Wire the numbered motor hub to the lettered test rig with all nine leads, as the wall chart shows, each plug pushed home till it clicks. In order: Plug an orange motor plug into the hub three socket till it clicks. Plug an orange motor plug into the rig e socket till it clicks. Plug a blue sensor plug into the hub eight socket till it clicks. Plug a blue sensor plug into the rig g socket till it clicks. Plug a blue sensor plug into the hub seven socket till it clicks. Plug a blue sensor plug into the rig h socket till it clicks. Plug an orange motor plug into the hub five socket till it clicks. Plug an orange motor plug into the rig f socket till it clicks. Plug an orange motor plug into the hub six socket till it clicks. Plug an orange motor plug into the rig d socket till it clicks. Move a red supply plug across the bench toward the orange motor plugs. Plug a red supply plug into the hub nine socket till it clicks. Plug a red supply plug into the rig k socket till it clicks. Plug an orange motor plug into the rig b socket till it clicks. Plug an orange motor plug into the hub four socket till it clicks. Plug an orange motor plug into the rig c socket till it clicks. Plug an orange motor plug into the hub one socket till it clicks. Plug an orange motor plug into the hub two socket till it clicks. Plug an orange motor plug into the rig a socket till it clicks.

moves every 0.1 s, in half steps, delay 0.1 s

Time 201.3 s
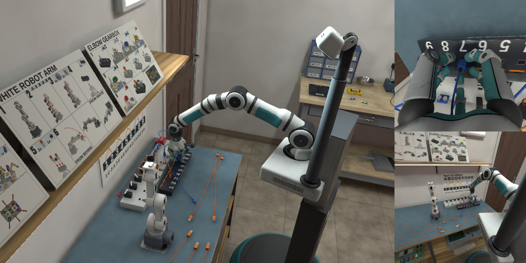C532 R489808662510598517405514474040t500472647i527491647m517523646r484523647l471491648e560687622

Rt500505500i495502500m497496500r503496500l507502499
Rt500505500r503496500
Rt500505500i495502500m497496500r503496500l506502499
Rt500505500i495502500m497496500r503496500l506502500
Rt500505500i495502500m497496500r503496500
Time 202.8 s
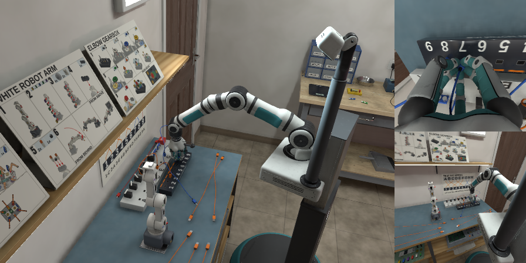C532 R489809661510598517405514473008t500487646i513496647m507511646r494508646l490497646e560687622

Rt500528480m478469469r522470468l535511468
R502496501
Rm479469469
R502496501
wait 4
R502498501
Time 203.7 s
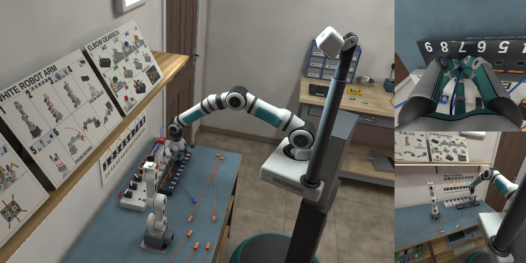C532 R489809661510598517405514473007t500488646i513497647m507511646r494508646l491498646e560687622

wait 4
R504502500
R504504500
R504508500
R507514498
R507516498
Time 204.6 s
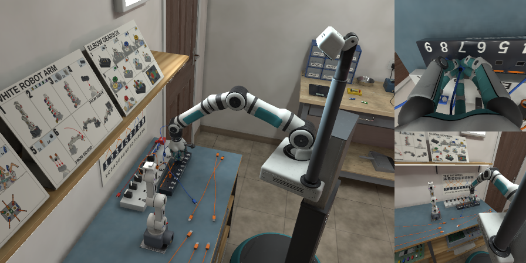C532 R489809661509598517405514473007t500488646i513497647m507511646r494508646l491498646e560687622

R508518497
R508520497
R508520497
R508518497
R508520497
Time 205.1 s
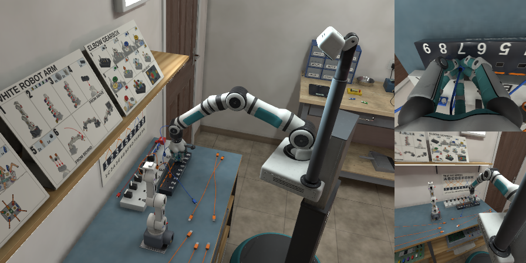C532 R489811661509598517405513473007t500488646i513497647m506511646r494508646l491497646e560688622

hold
R508522497
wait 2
R505510498t500524483i466511472m482472474r520474473l531510473
R504500500500500500500t500510492i482505487m492486488r509488488l514504488
R502498501t500493498i504498497m504503498r496506498l493497498
Rt500487501i512496500m509510501r491513501l485495501
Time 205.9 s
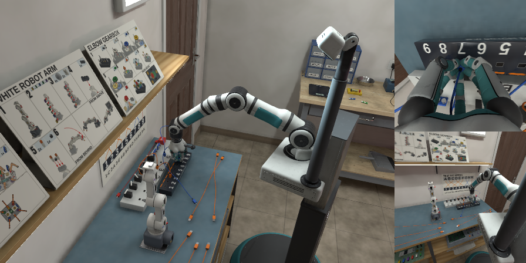C532 R489811661509598517405514473009t500486645i514496646m507511645r493508645l489496645e560688622

Rt500486502i513496501m510511502r490515502l484495502
R504494500t500490502i511496502r492513503l488496503
Rt500497500i504498501m503504501r496507501l495499501
R504496500m500501500l499500500
R502496501t500501500i499501500
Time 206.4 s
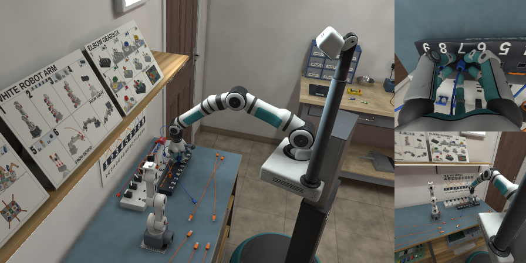C532 R489810661509598517405513473039t500473647i526491647m516522647r483523647l475492647e560687622

R502492501t500501500m499499500l501500500
R502488501r500499500
R503480499t500498500i502499500m501501500r499501500l498499500
R504472500t500494500i506498500m503505500r497504500l495498500
R506462500m504505500r496505500
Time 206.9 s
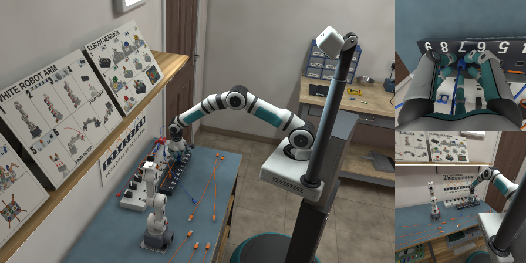C532 R489807661509598517405513473039t500473647i526492647m516522647r483524647l474492647e561685621

R521448495l496499500
R538436491r498503500
R547430488
R548430486
R546430488r500499500
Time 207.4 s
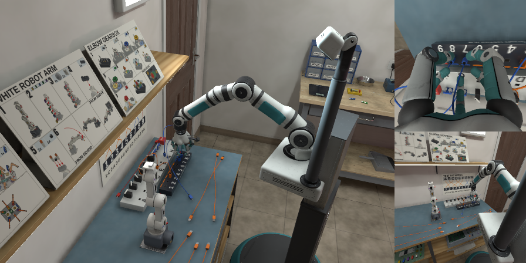C532 R498790658508598517405513473051t500468647i531490647m519526647r479530647l470490647e570668618

R547430488r501497499
R548432486r502496500
R548432486r502497500
R547432488
R544440487498502499500
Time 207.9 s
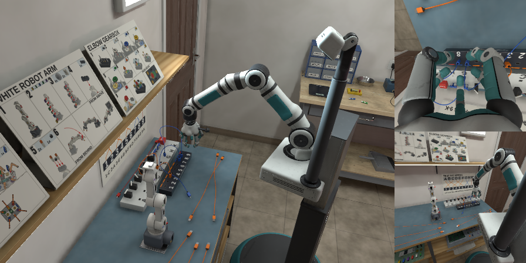C532 R509774655508598517404513473049t500468647i531490647m519526647r481526647l470490647e583651614

R525474473494512498500
R505512459491522495500t500501500i499500500m499499500l501500500
R496534445490528492500r501499500
R497536437489532489500
R499532431489534489500
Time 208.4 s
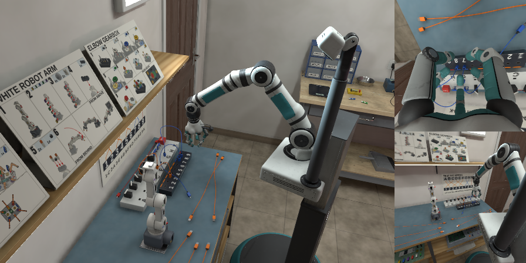C532 R513774642517598508402517492046t500469647i530490647m518525647r482525647l470490647e581652611

R500532429489534489500
R501532430489536489500
R501530430487536489500
R501530430487534489500
R502530428490534487500
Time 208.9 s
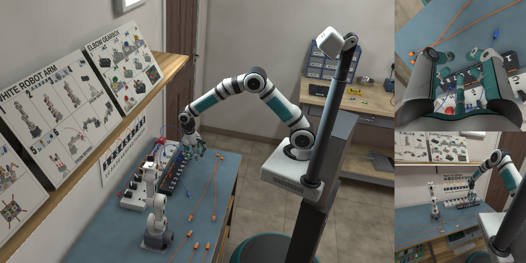C532 R512782624526596493406527520046t500469647i530490647m518525647r482525647l471490647e573659608

R501530430490534487500
R501530430490534487500
R503530432490534487500
R503532432490534487500
R502534434490534487500
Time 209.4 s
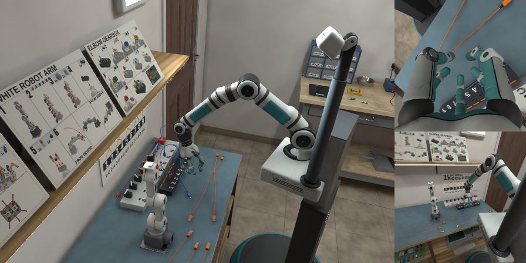C532 R512791604533591475421541545046t500469647i530490647m518525647r482525647l471490647e567667605

R502538434491534486500
R503542437491534486500
R503548443491534486500
R502554451492530488500
R503558460493524491500
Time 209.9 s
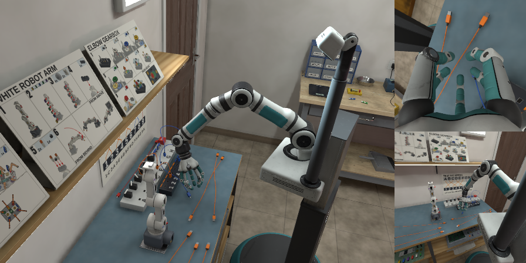C532 R512804585534583456447556564046t500469647i530490647m518525647r482525647l471490647e560678603

R503550475496516494500
R504538491
R503520499
hold
hold
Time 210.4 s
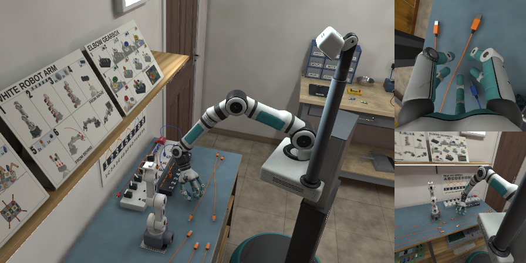C532 R512813582534581452454559566046t500469647i530490647m518525647r482525647l471490647e557684603

hold
hold
R498498512505504504500
R493498523510506506500
R490500532512506509500
R488504536513506510500
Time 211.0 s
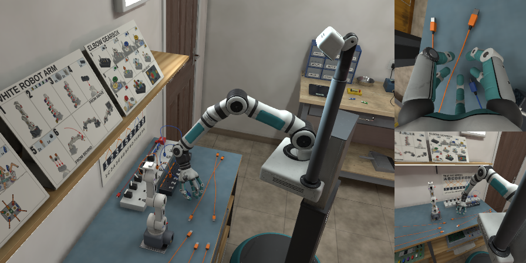C532 R510814586528585456454553571046t500469647i530490647m518525647r482525647l471490647e558682604

R488508536515508510500
R489510534515508510500
R493514523510504508500
R498518512505502504500t500502500i498501500m499498500r501498500l502501500
R500514506t500505500i495502500m497495500r503495500l505502500
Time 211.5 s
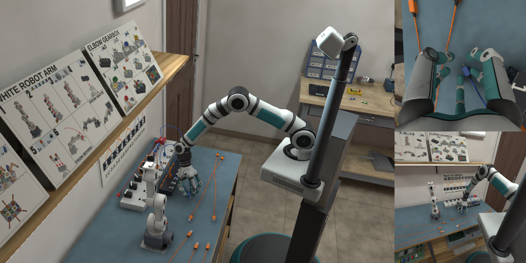C532 R507817593520591463454542578046t500469647i530490647m518525647r482525647l471490647e558682606

R500506506t500509500i492503500m495493500r505493500l508503500
R500502504t500510500i490503500m494491500r506491500l510503500
R500500504t500511500i489504500m493491500r507491500l511504500
R500500504t500501499i498501498m498498498r502498498l502500498
R500500504t500501498i496501497m496497496r504497496l504501497
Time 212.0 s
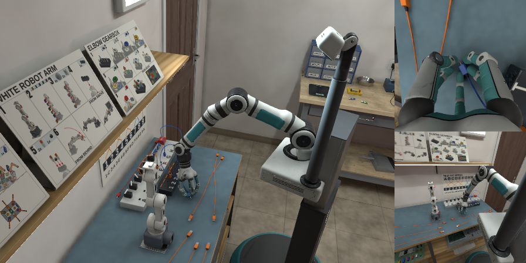C532 R507819595520591464454542579024t500482647i518494647m514516648r486515648l482494647e558683606

R499500504t500500497i497501496m495497495r505497495l502501496
R499500504i497501498
R500500504t500501499
R500498504
R500498504
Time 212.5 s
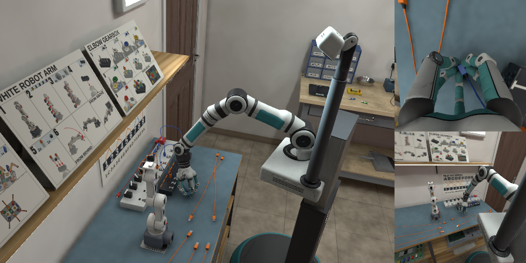C532 R506820596520591464454542579022t500482644i516495643m514514645r487514645l484495643e558684607

R500500504
hold
R501496503
R502484501
R502472501
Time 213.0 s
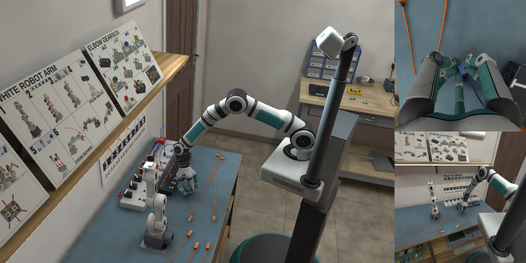C532 R506820596520591464454542579022t500482644i515495643m514514645r487514645l485495643e558683607

R502460501
R503456499
R503460499
R502470501
R502484501
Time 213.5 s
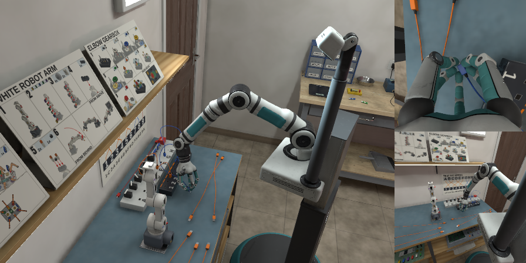C532 R506810596520591464454541579022t500482644i515495643m514514645r487514645l485495643e561677607

hold
hold
hold
hold
hold
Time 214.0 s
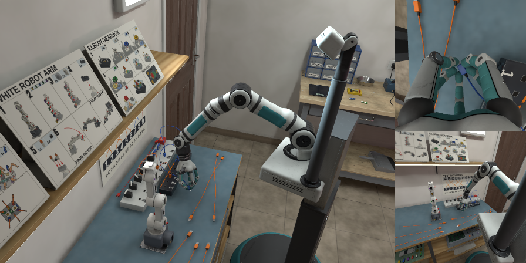C532 R506809596520591464454542579022t500482644i515495643m514514645r487514645l485495643e561676607

R504494501
R502478505501498503500
R502458511502494505500
R503438527502486511500
R505428543502480516500
R504428555505474519500
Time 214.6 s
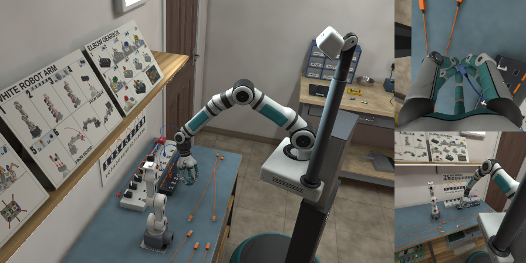C532 R506797602516593467444536575022t500482644i515495643m514514645r487514645l485495643e567667608

R501434563507470522500
R497438568507470522500
R495442569507470522500
R490446571507472522500
R486448574508472523500
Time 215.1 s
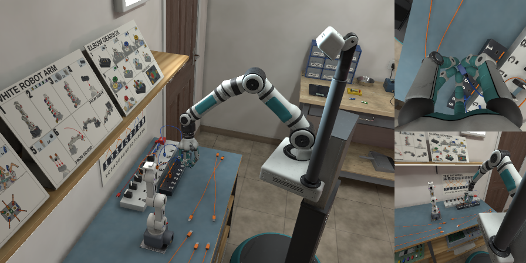C532 R504782618505597475422520559022t500482644i515495643m514514645r487514645l485495643e577656612

R484452575510470523500
R481456576510470523500
R477460577510472523500
R474462578510472523500
R472466577510472523500
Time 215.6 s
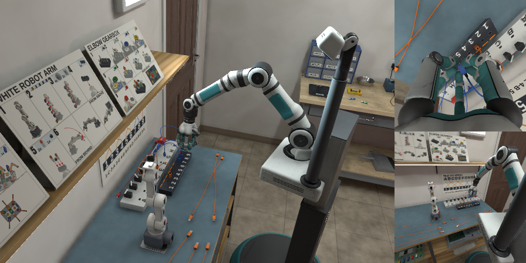C532 R498770639490598482407496536022t500482644i515495643m514514644r487514645l485495643e583653617

R470470576510472523500
R470476576512472524500
R468478576515472523500
R467484573513474522500
R468490571512474524500
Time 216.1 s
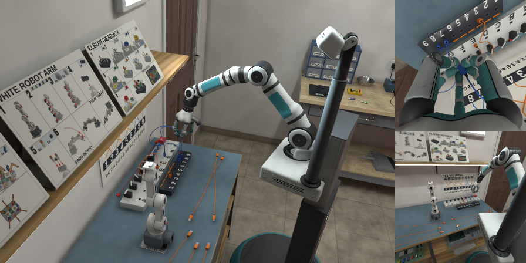C532 R488764661473595488404474508022t500482644i515495643m514514644r487514645l484495643e583656625

R469498569514472525500
R471508568515472523500
R473524565515472523500
R475542559515474523500
R478566551515474521500r504499499
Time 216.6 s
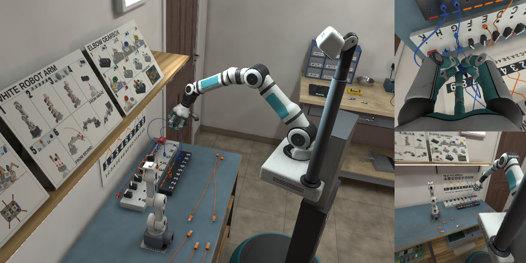C532 R479767679456589490413455479022t500482644i515495643m514514644r487513644l484495643e580665634

R482586542514476520500
R490600531511482517500
R496604520508486514500
R500598511505490510500m496499499
R504588506503494508500m495499499r505498499l501500501
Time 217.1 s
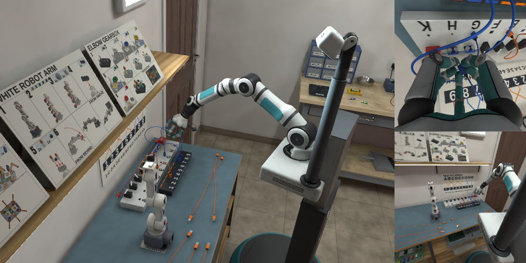C532 R474792688445583489427446459022t500482644i515495643m514514644r486513645l484495643e574684643

R504566500
R505542498t500501500r505498498l501500500
R503520497i499500500m495498499
Rm495498498
Rt500501500r505499498l501500500
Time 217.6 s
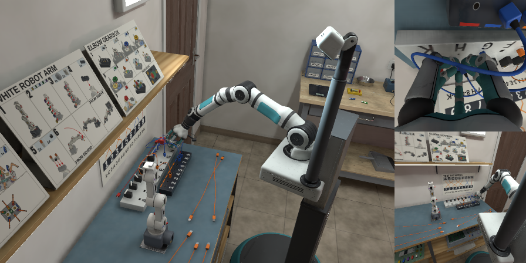C532 R475805689443582489429445457020t500483644i515495643m514513645r487512645l486496643e573690645

Ri499500500
hold
Rr506498498
hold
hold
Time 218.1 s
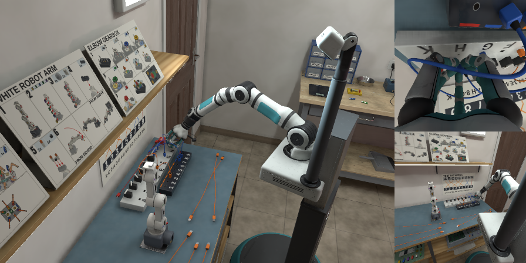C532 R475805689443582489429445457019t500483644i514495643m514512645r487512645l486496643e573690645

Rm494499498
Rt500501500
Ri499500500
R503502499
R505510493502498501500m494498498l501500500
R503514493
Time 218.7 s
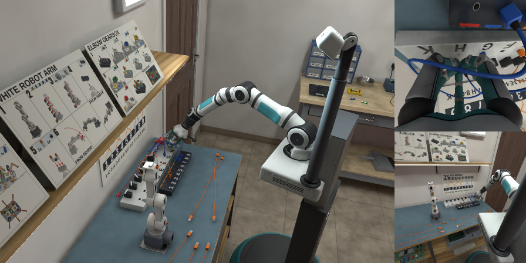C532 R475806688443582489429445457018t500484644i513495643m514512645r487512645l486496643e572691645

R501508496
hold
Ri499501500
hold
hold
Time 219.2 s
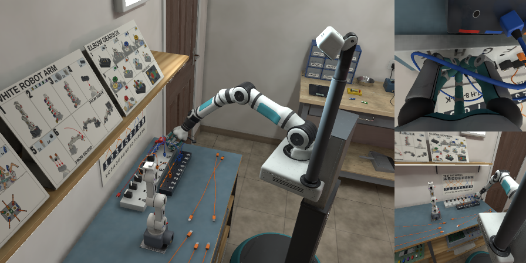C532 R475808688443582489429445456018t500484644i513496643m514512644r487512645l487496643e572692645

R498500499
R496500499t500501500
R494502500
R493502502r506498498
R494502500l501500499
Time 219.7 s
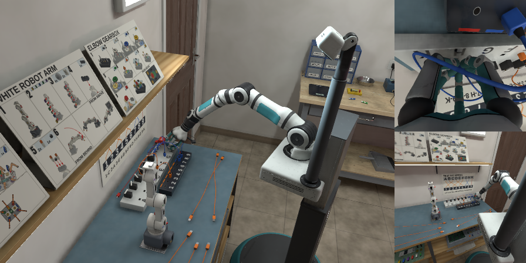C532 R473808688443582489429445456017t500485644i512496643m514512644r487512645l487496643e571693645

R496502500m493498498l501500499
R496500500l501501500
R497500501
R501500498
R503500497
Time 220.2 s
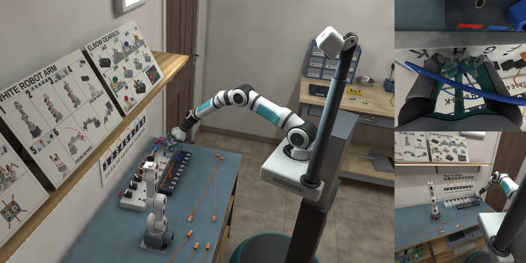C532 R472809687443582489429445456017t500485644i512496643m514511645r487511645l488496643e571695645

R505502498
hold
R504502501
R504502501500502500500
R506500502502502494500
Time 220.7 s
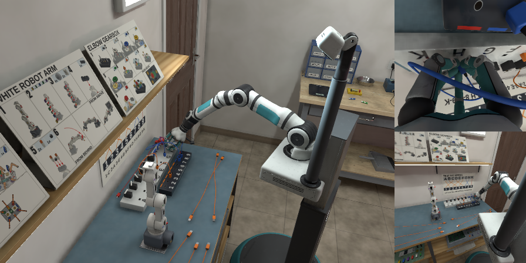C532 R472810687443582489429445456017t500485644i512496643m513512645r487511645l488496643e571695645

R504498501506502485500
R504496501511504478500r507498498
R504494501513506473500
R503494503513506471500
R503496503513506471500i499500500
